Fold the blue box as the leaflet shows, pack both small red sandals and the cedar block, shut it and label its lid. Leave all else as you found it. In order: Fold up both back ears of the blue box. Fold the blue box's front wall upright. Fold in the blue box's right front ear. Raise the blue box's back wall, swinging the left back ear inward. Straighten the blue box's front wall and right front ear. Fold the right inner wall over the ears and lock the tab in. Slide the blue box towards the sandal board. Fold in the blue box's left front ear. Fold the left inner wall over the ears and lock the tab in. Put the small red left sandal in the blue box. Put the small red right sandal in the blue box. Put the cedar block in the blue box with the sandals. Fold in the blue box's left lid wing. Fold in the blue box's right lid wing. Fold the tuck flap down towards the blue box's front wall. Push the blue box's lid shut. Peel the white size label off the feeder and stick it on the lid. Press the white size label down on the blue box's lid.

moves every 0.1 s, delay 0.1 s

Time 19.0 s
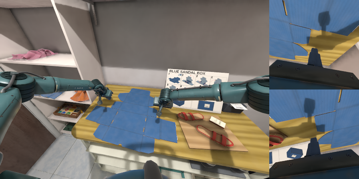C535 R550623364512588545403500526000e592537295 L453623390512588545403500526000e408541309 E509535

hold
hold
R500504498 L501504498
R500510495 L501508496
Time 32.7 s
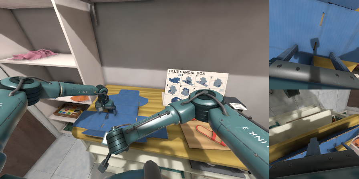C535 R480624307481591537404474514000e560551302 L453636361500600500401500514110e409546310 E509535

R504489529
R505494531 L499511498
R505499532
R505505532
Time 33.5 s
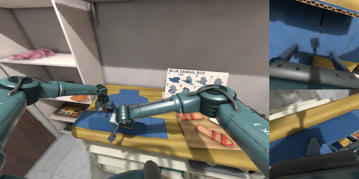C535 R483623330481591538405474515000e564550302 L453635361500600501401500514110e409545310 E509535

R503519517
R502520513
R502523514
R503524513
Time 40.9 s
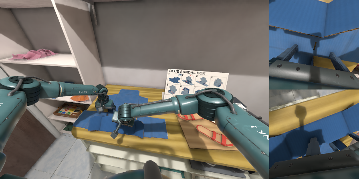C535 R483622330481591538405474515000e565549302 L453635361500600501401500514110e409545310 E509535

R500480468499500500500
R509481467497500498500
R520482468494499497500e516483499 Le502503501
R533486472487498493500
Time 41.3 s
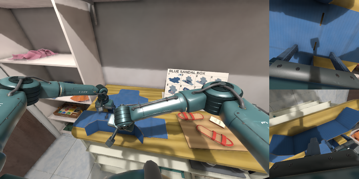C535 R485613317482592536404476515000e569543302 L453635361500600501401500514110e409545310 E509535

R541491477481498490500
R542498481478498489500
R537506483479498489500
R522520486485498492500
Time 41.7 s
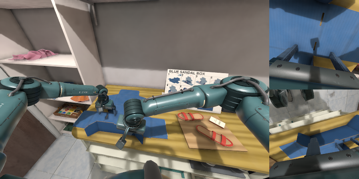C535 R501610307494599511402492516000e579541300 L453636361500600501401500514110e409546310 E509535

R507535490491499495500
R498545496e490523502
R496546501e490524501
R498537504e493519500
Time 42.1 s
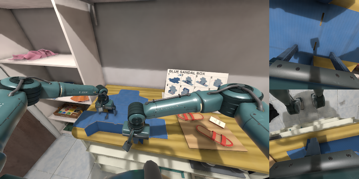C535 R505624303500600500401500515000e576550301 L453636361500600501401500514110e409546310 E509535

R500525504
R500513504
hold
hold
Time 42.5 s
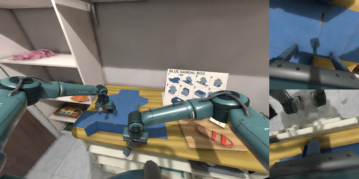C535 R504633304500600500401500515000e575553301 L453636361500600501401500514110e409546310 E509535

R500500501
R501500501
R505500504
R509501509500499500500
R517501516
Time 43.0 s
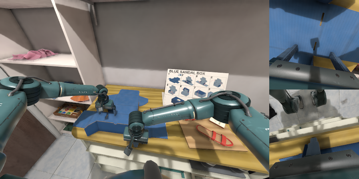C535 R506633305500600500401500515000e577553300 L453636361500600501401500514110e409546310 E509535

R524501522
R526499527
R524498530
R515495533
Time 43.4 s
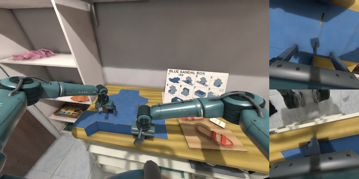C535 R516632316500600500401500514000e584552298 L453636361500600501401500514110e409546310 E509535

R503493533e493493503
R489492532500499499500e481496506
R479492531e474499507
R470496528e468502507
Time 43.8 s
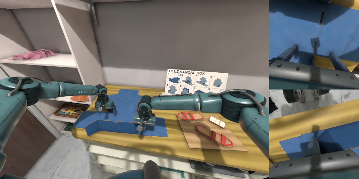C535 R515629328501600499401501514000e579551300 L452635362502600501401502513108e409546310 E509535

R464499525
R462503516500500501500
R464505504
R466507493
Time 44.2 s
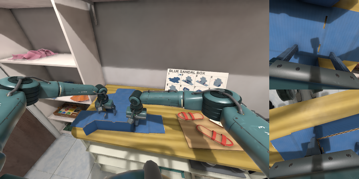C535 R502629334500600500401500514000e566553302 L453635361501600501401500515110e409545310 E509535

R475509484
R486507484
R493505488
hold
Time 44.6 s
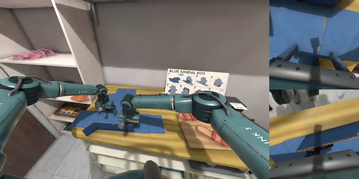C535 R495631328500600500401500514000e562554302 L453635361500600501401500515110e409545310 E509535

hold
R499502499
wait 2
R497501503
R494501509499499500500
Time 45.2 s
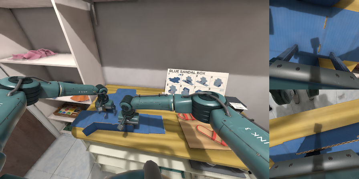C535 R495632328500600500401500514000e561555302 L453635361500600501401500515110e409545310 E509535

R490500520500498500500
R487499528500498500500e475501498
R485498532500498500500e469501496
R485499530500497500500 L500510496
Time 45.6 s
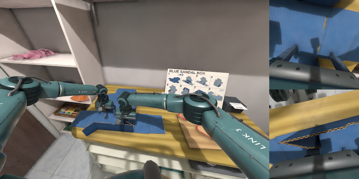C535 R490631338500600500401500511000e551556301 L453635361500600501401500515110e409546310 E509535

R489500523 L498507497500499500500
R494500514 L496504498501498500460
R497499507 L494499500502497500460
R498500502 L491494501503497500460
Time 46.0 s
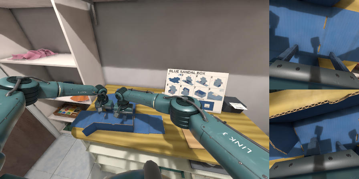C535 R486631345500600500400500509000e542557299 L452635360501600503401500513098e408545309 E509535

R497501498 L491489504504497500460
R497500495500500500540 L494487506505497500460
R496500492500500500540 L496489514507498499460
R495501492500500500540 L498490523510499499460
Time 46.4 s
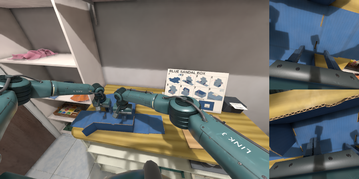C535 R485631343500600500400500509011e543557299 L449631363501599510400500510062e405543307 E509535

R495502492500500500540 L500492533512499499463
R496504493500500500540 L502494538513500499500e509500506
R498506495500500500540 L502497537511500499500e512500507
R499508497500500500540 L502499531508500499500e512502507
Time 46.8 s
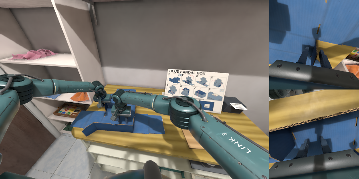C535 R484633340500600500400500509047e543558299 L450628378502596527400500509026e408543309 E509535

R499509497500500500533 L502502522505500500500e510505507
R500509498 L501503513
R500510499 L501502507
R500510500 L501501503500500500475
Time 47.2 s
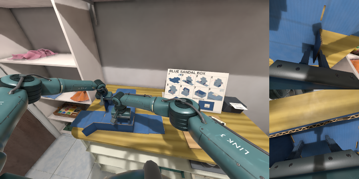C535 R483636339500600500400500509080e542560298 L450629384502595531400500509025e411544311 E509535

R500508499 L500501501
R500510499
hold
L500501501
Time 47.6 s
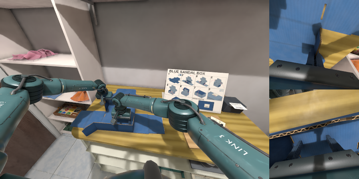C535 R483636340500600500400500509080e542560298 L450629385502595531400500509002e412545311 E509535

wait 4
L500502501
hold
hold
L500499499500500499505
L500496496
L499490489
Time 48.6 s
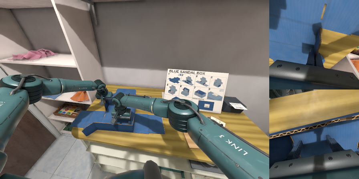C535 R483636340500600500400500509080e542560298 L450628384503595532400500509002e410544310 E509535

L499484483499500500505
R500510500 L499483477498500500505
L500485475
L500489472
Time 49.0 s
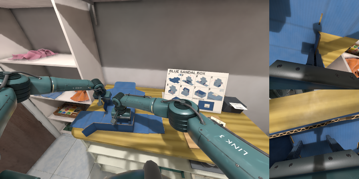C535 R483636339500600500400500508080e542560298 L449622377502595533400499507003e404539307 E509535

L500494471
L500499469
L500504468
L499509468
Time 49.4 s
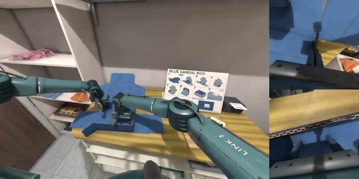C535 R483636340500600500400500508080e542560298 L448620367502594533400499507003e397537301 E509535

L499513470
L499517475
L499518480
L499517487
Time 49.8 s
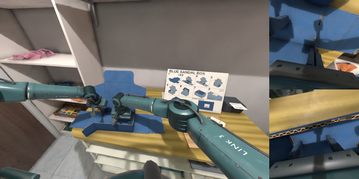C535 R483636340500600500400500508080e542561298 L447623358502594533400500507003e393539298 E509535

L499514493e497510498
L499511497
hold
hold
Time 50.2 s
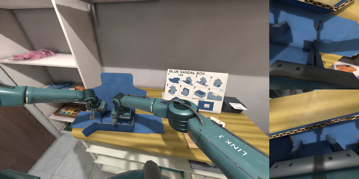C535 R483636340500600500400500508080e542561299 L447625356503595532400500508003e392541297 E509535

hold
L499508500498501500490
R501509500
R501506500
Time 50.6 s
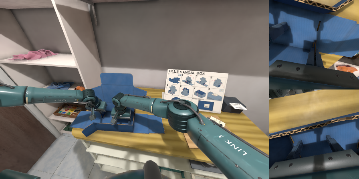C535 R483636340500600500400500508080e542561299 L447625356503595532400500509002e392541297 E509535

R502500500 L500509500
R503485500500500500500 L500510500
R505468500e514477508
R510459500
